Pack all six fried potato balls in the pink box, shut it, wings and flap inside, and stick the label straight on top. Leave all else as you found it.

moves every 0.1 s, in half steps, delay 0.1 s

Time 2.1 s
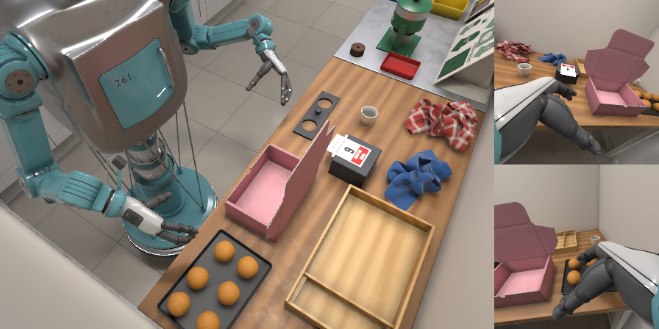C555 R462683339559567546557506418096t515488623i521606624m504606625e366689369 L518690446462557427409488539096t515512623i521394624m504394625e450686513

hold
B498505499
B495518498
B490532496
B488542494
B488541494
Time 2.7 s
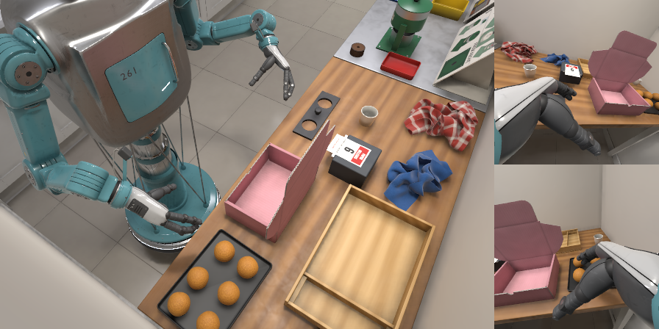C555 R466683350559567545556506417096t515488623i521606624m504606625e370689381 L522690457461557428409487540096t515512623i521394624m504394625e455686524

B490532496
B495515498
hold
hold
hold
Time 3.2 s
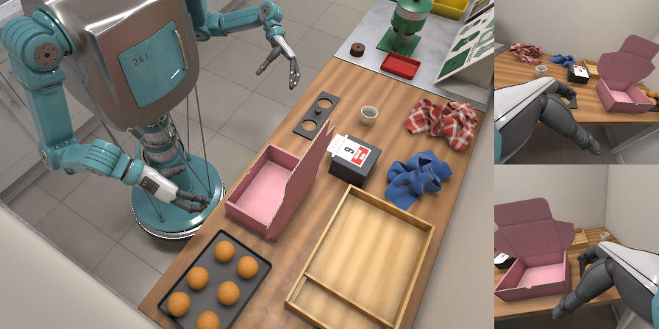C555 R468684357560567545555506417096t515488623i521606624m504606625e373689389 L526690463460557428409487540096t515512623i521394624m504394625e459686532

hold
hold
hold
R511516463497512506500t500501501i500499501m500498500
R523530431492524511500t500507501i500493501m500493500
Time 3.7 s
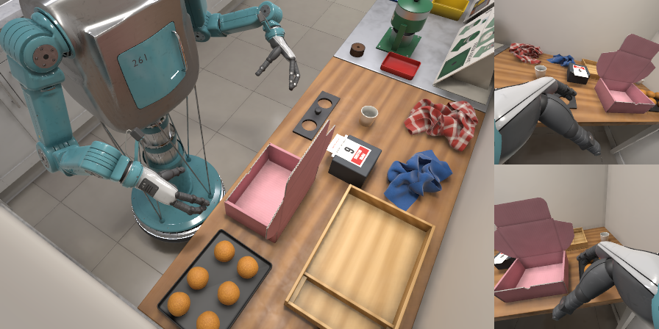C555 R470686352560569540551506414096t515489623i521604625m504605625e374689388 L526690464460557428409488540096t515512623i521394624m504394625e459686532

R529536416489530514500t500511501i500488501m500488500
R531540418488532512500t500515501i500486501m500488500
R530544424486530508500t500512500i500489500m500488500
R526550432483528503500t500504500i500499500m500499500e526502503
R523558451481524495500t500505500i500498500m500498500e501504514
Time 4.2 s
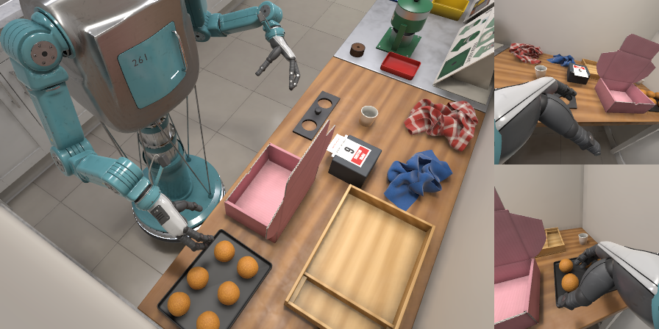C555 R476696333562576518529500404069t515505624i521589626m504590625e384689386 L526690464460557428409487540096t515512623i521394624m504394625e459686532

R517564473478520486500t500502500i500501500e483506527
R512550490482512487500t500506500i500497500m500497500e481506525
R507528497490506490500t500504500e487504514
R502512500495502495500t500499500i500499500m500498500e495502507
R500504500i500499500m500498500e497500504
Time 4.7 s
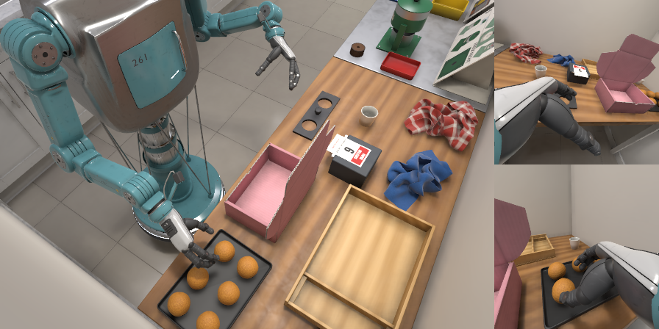C555 R480706329569572503519486403063t515510624i521587626m504589625e381690390 L526690464460557428409487540096t515512623i521394624m504394625e459686532

Re500500502
hold
R502506500
R514530502e508500499
R528554503e513500494
R532558502e519500493
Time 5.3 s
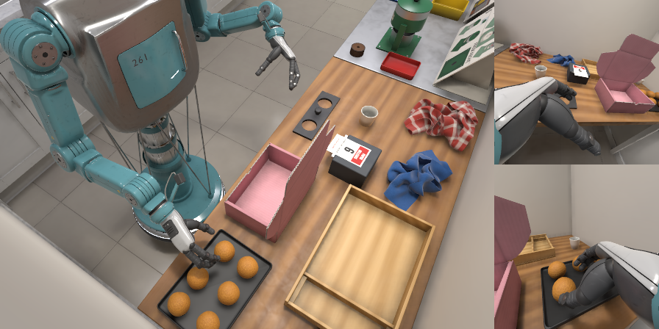C555 R481710329569572503519486403065t515507624i521587626m504587625e383690390 L526690464460557428409487540096t515512623i521394624m504394625e459686532

R528548501e519498493
R518532501e512498492
R510516502e506498491
Re501498494
hold
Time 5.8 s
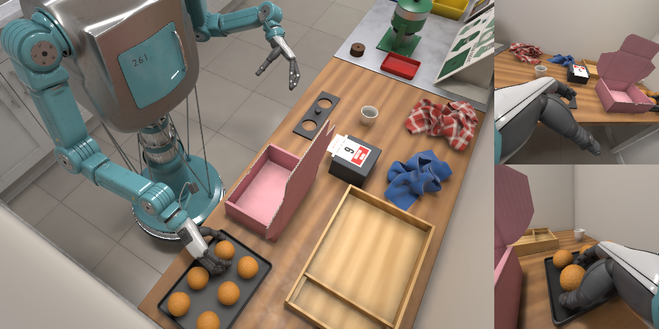C555 R487719329570572503519486403065t515507624i521587626m504587625e385689388 L526690464460557428409487540096t515512623i521394624m504394625e459686532

R500500500
hold
Rt500503500i500498500m500497500
Rt500508500i500493500m500492500
Rt500512500i500489500m500488500
Rt500511500i500489500m500488500
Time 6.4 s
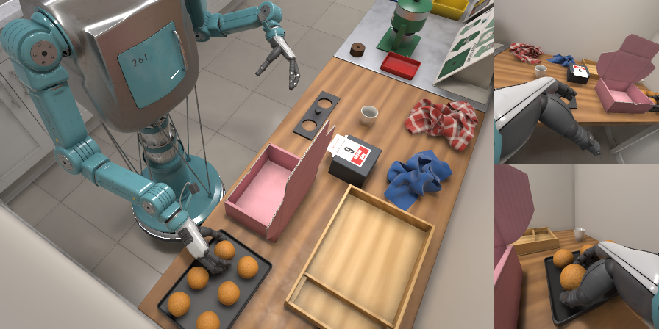C555 R487719329570572503519486403051t515514624i521580626m504580625e385689388 L526690464460557428409487540096t515512623i521394624m504394625e459686532

Rt500501500i500499500m500499500
Rt500504499i500498499m500499499
R500494500t500505499i500497499m500499499
R500458500503500505500
R500418502508498510500
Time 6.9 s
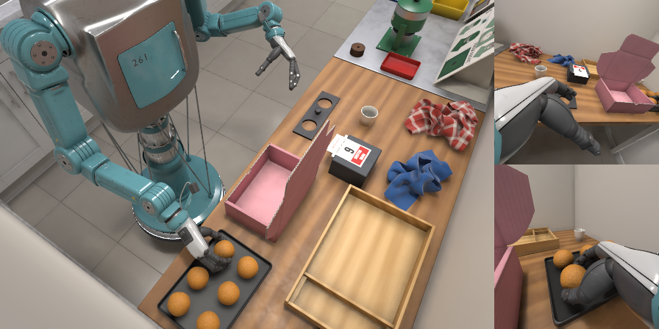C555 R487714329568573504519488403046t515516624i521577625m504577625e385689387 L526690464460557428409487540096t515512623i521394624m504394625e459686532

R501402504513492517500m500498500
R503410509518488522500e519472430
R502422511522488526500e533468431
R503436515522488526500e543466439
R508446522520486526500
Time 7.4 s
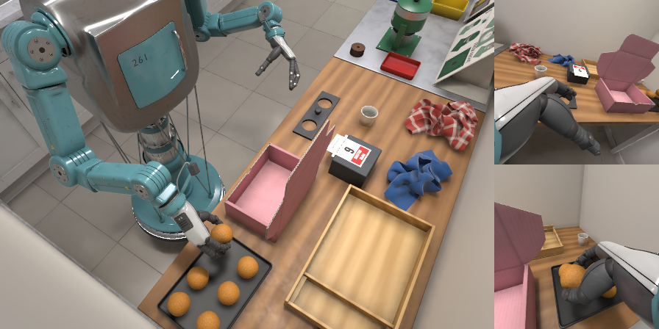C555 R487695332553582521527507404046t515516624i521577625m504577625e392682372 L526690464460557428409487540096t515512623i521394624m504394625e459686532

R517458531516484523500
R534488551502484511500
R549518568488486498500
R555524579485486495500
R556514583488484498500
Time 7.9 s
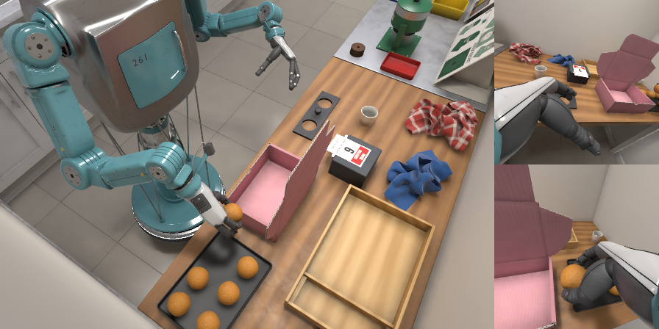C555 R496693347543586527539509408046t515516624i521577625m504577625e401681372 L526690464460557428409487540096t515512623i521394624m504394625e459686532

R558512584492482501500e539502523
R555514581491484503500e534492504
R538510558493488503500e522488490
R521506532e512490488
R508502514
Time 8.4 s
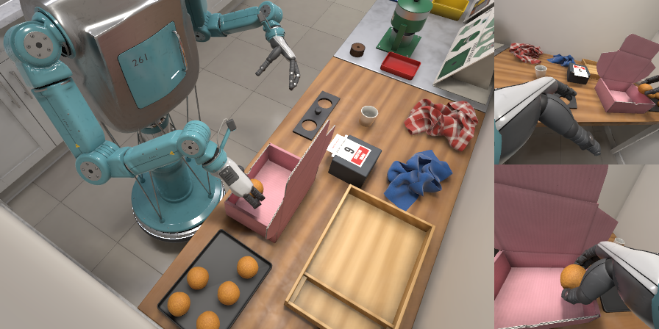C555 R507696364538589526550504413046t515516624i521577625m504577625e408680374 L526690464460557428409487540096t515512623i521394624m504394625e459686532

R503500505500498500500
hold
hold
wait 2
R504534503497500508500e502498498
R507568507491500517500e509492494
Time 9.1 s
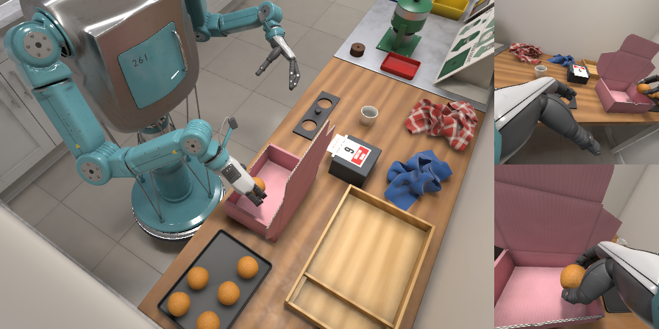C555 R508697364537589526550504414046t515516624i521577625m504577625e409679373 L526690464460557428409487540096t515512623i521394624m504394625e459686532

R509582508488500520500e514492499
R507576507489500518500e519496509
R505562507491500515500
R505546505492500511500
R506530503495500507500
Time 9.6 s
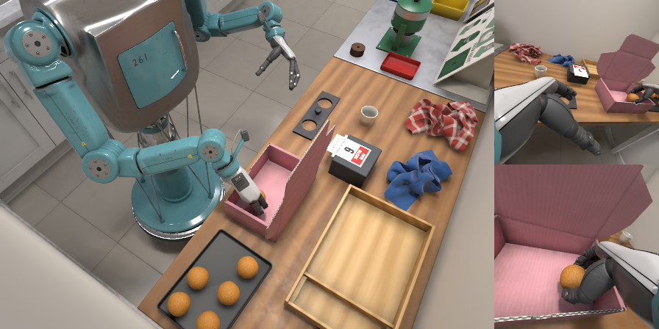C555 R509716366522596518550505413045t515516624i521577625m504577625e413678375 L526690464460557428409487540096t515512623i521394624m504394625e459686532

R502516500
R500506500
hold
hold
hold
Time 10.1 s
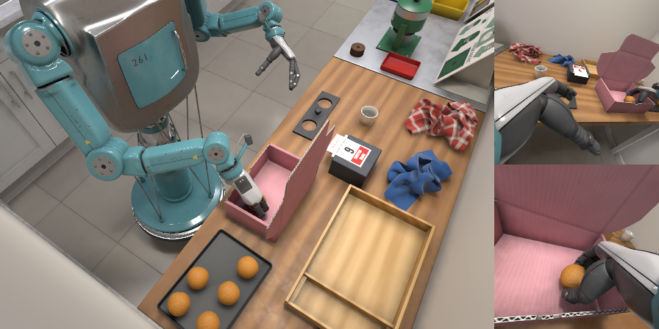C555 R510719366520597516550504413046t515516624i521577625m504577625e414679376 L526690464460557428409487540096t515512623i521394624m504394625e459686532

Ri500499500
Rt501500500i500501500m500502500
Rt500496500i500504500m500505500
Rt500495500i500505500m500505500
Rt500496500i500504500
Ri500502500
hold
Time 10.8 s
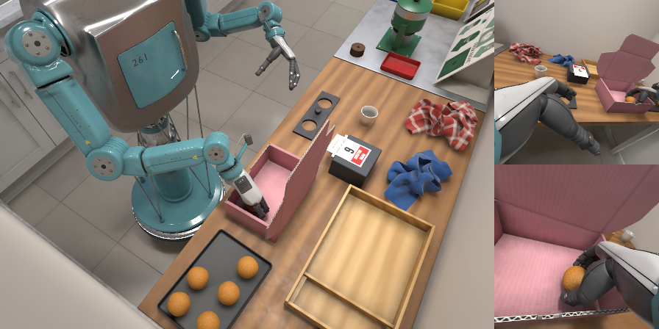C555 R510719366520597516550504413056t515511624i521582625m504582625e414679376 L526690464460557428409487540096t515512623i521394624m504394625e459686532

hold
R498476498503500496500
R493436495508500487500
R489408492512500480500
R488400490512500478500
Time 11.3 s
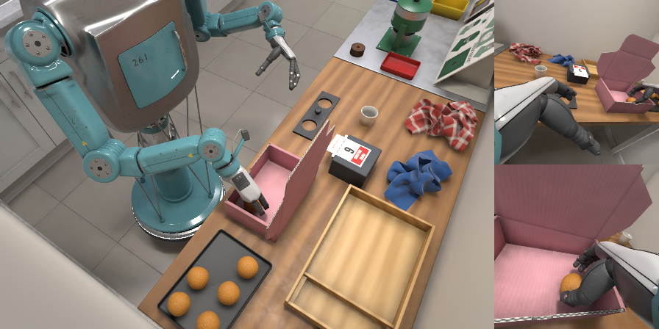C555 R509708366528594521550504414056t515511624i521582625m504582625e411679373 L526690464460557428409487540096t515512623i521394624m504394625e459686532

R486416475512498480500e471492466
R481444450509498481500
R473474424507498483500
R469496409505498485500
R469508403504498487500
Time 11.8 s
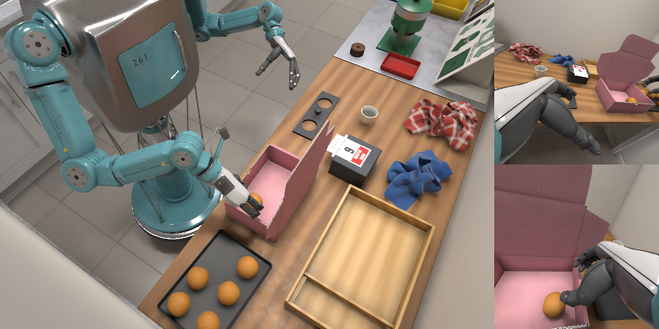C555 R503695351543586528552502415056t515511624i521582625m504582625e400677365 L526690464460557428409487540096t515512623i521394624m504394625e459686532

R469514399502496486500
R469516399502496486500
R469516399502498486500
R474524406499500482500
R485540414494502475500
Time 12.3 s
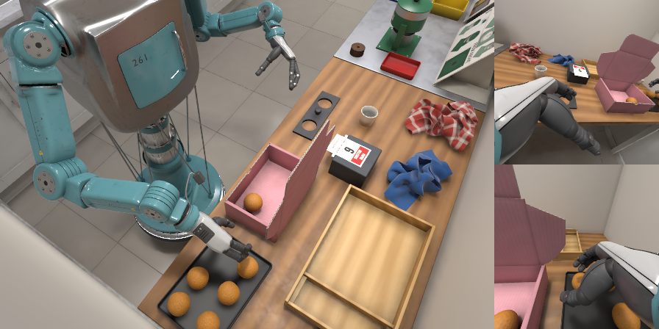C555 R496700323555578530554494416056t515511624i521582625m504582625e389672357 L526690464460557428409487540096t515512623i521394624m504394625e459686532

R492546433492504476500
R495534459495504483500
R499518484497502491500
hold
hold
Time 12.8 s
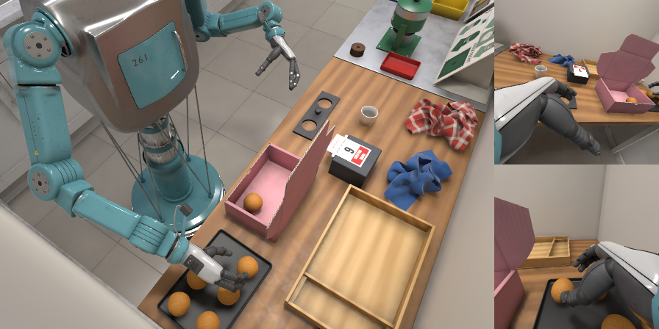C555 R495706315564572527551486415056t515511624i521582625m504582625e388673358 L526690464460557428409487540096t515512623i521394624m504394625e459686532

R500502500
hold
R500500500
R508514503500502498500t500496500i500504500m500505500
R521544510
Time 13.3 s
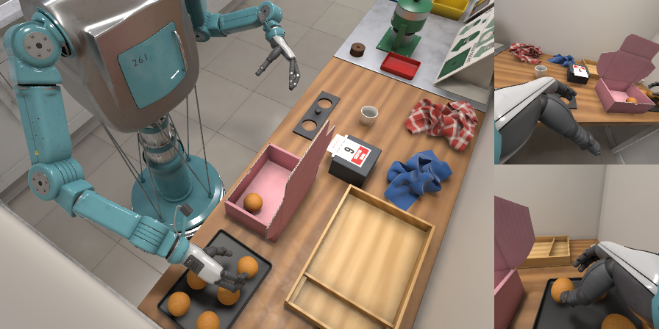C555 R496707315564572526551486415058t515510624i521583625m504583625e389673358 L526690464460557428409487540096t515512623i521394624m504394625e459686532

R528560513
R530554514
R523540510i500501500
R513524506
R506510501
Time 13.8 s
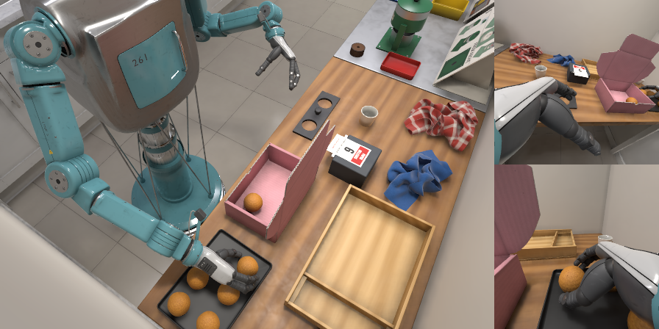C555 R502719318564572526551486415065t515507624i521587625m504587625e397675361 L526690464460557428409487540096t515512623i521394624m504394625e459686532

hold
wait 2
Rt500507500i500494500m500494500
Rt500512500i500488500m500489500
Rt500513500i500488500m500488500
Rt500501500i500499500m500500499
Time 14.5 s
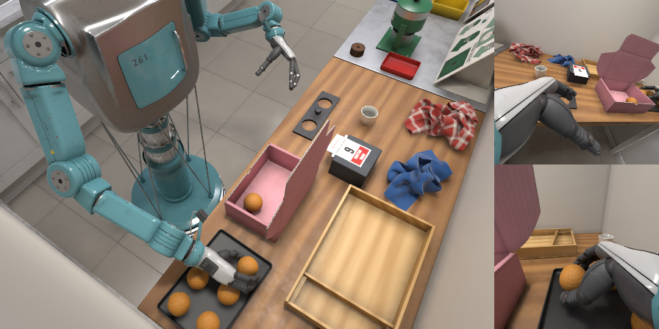C555 R502719318565572526550486415050t515514624i521579625m504579626e397675361 L526690464460557428409487540096t515512623i521394624m504394625e459686532

Rt500504500i500498500m500500499
hold
R499478504500500502500m500498500
R497436508503498507500e480494488
R493404515508496514500
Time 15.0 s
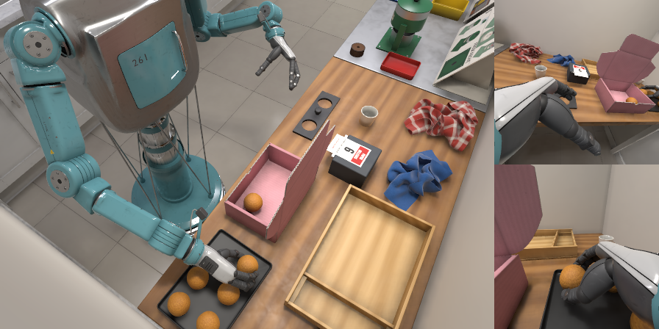C555 R502713319563573527551487415048t515516625i521578626m504579625e395674361 L526690464460557428409487540096t515512623i521394624m504394625e459686532

R487400526511492520500i500497500m500498500
R488414543514490527500t501504500
R492430557515490531500
R503454574512494524500
R521480589503500515500t500505500m500498500
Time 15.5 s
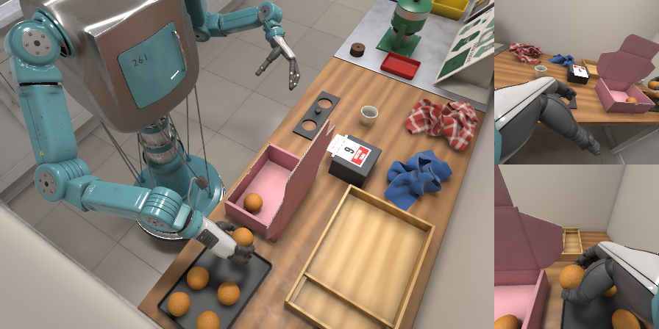C555 R499693332544581539557508418047t515516625i521578626m504578625e395669355 L526690464460557428409487540096t515512623i521394624m504394625e459686532

R535498600499506508500i500497500
R539504602497508504500t500505499
R539506602497506506500i500496499m500497499
R534506604499504508500
R534506604501504508500e550512541
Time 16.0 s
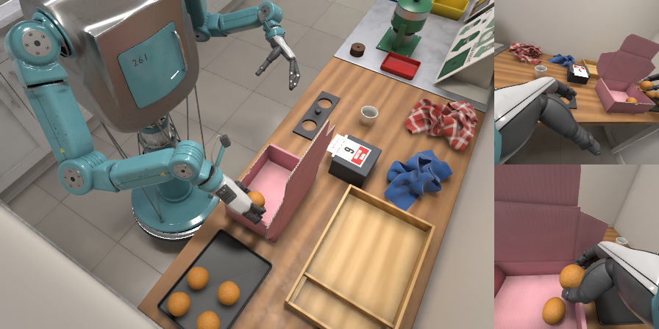C555 R509694358541584535551510415045t515517624i521576625m504577625e406675365 L526690464460557428409487540096t515512623i521394624m504394625e459686532

R537510602499504508500m500498500e550508541
R532510583499504506500e544500528
R519506554499504504500e527494511
R508504526e512494500
R503500509
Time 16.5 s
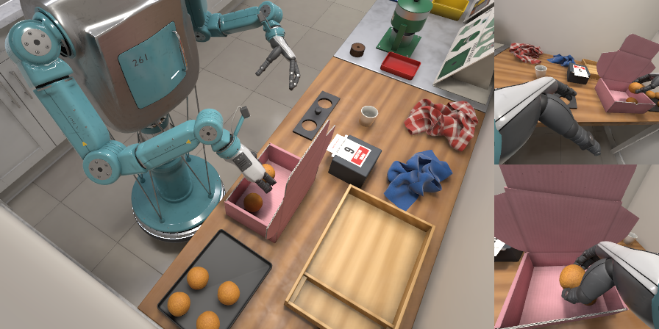C555 R515696376539586533548512413044t515517624i521576625m504577625e415675371 L526690464460557428409487540096t515512623i521394624m504394625e459686532

hold
hold
hold
R504534503495500507500
R507568507491500517500
R510582512490498521500
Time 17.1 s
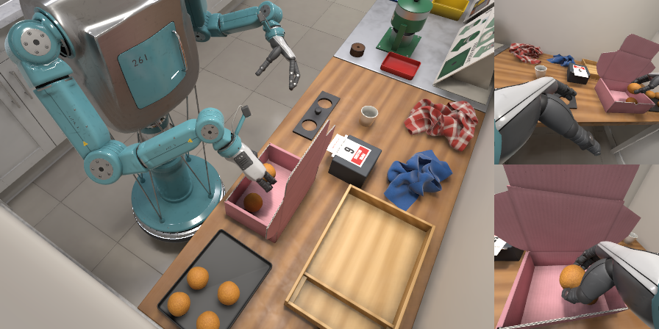C555 R516703377533589530547512413044t515517624i521576625m504576625e417676373 L526690464460557428409487540096t515512623i521394624m504394625e459686532

R508576510488498520500
R507564507491500517500
R505548507494500511500
R503530505495500507500
R502516502
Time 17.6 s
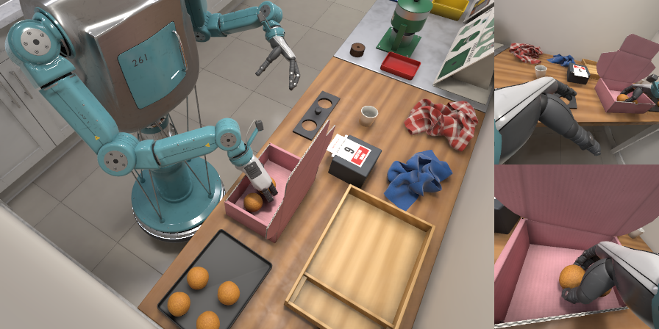C555 R517718379521595524546512412044t515517624i521576625m504576625e422675378 L526690464460557428409487540096t515512623i521394624m504394625e459686532

hold
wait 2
Rm500499500
Rt501500500i500501500m500502500
Rt500496500i500505500m500505500
Rt500495500i500506500m500505500
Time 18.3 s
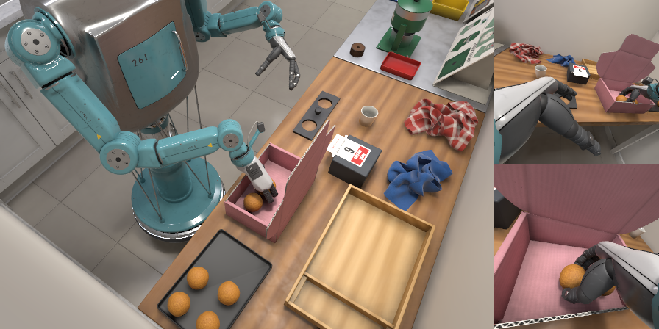C555 R517719379521595523546512412046t515516624i522577625m504578625e422675379 L526690464460557428409487540096t515512623i521394624m504394625e459686532

Rt500495500i499505500m500504500
hold
Ri500501500
Rt500500501
R498476498503500494500t500501500e493496484
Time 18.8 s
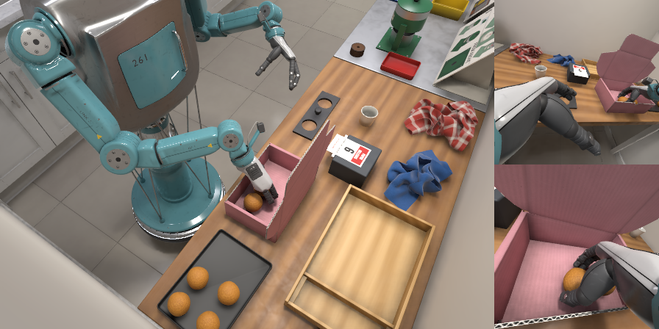C555 R517719379521595523546512412057t515510624i521583625m504582625e422675379 L526690464460557428409487540096t515512623i521394624m504394625e459686532

R493434493509500485500
R488404486512500480500
R486396485512502478500
R481414480510508477500
R472446473505520481500
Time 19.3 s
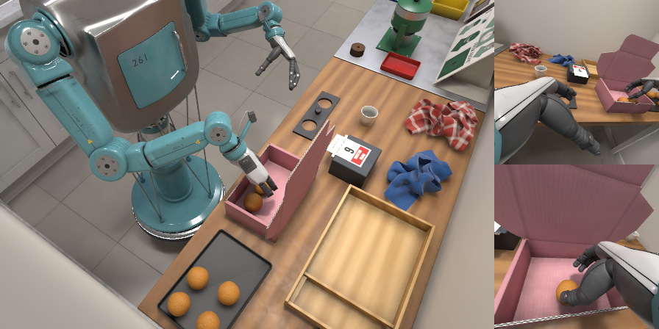C555 R515699376535589530547511412056t515512624i521583625m504582625e415676372 L526690464460557428409487540096t515512623i521394624m504394625e459686532

R466476465502530486500e467512494
R464494463499536492500
R464502461497536493500
R464506461497536493500
R464506463497536491500
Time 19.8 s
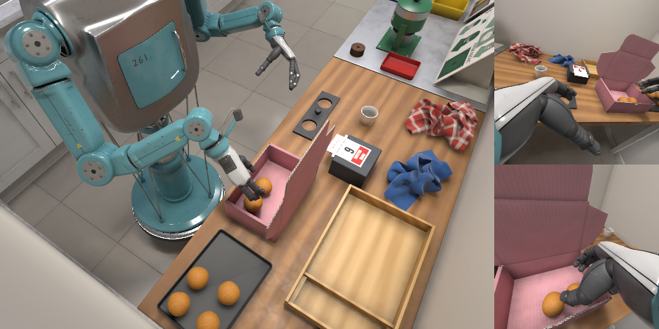C555 R506695365553583516518507402056t515512624i521583625m504582625e407679373 L526690464460557428409487540096t515512623i521394624m504394625e459686532

R466506463497538491500
R466506463497538493500
R466504463497536493500e486508510
R466504463497536493500e486508508
R466506461497536493500e490508510
